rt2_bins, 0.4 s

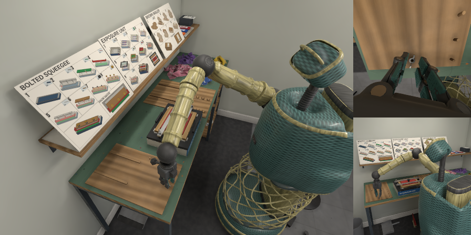R 670 264 59, 0 0 -100, -59 -81 0, 28. Camera 602 747 937, 4 -74 -68, -100 -8 2

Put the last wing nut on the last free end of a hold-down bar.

0 128 128 111 128 128 128 191
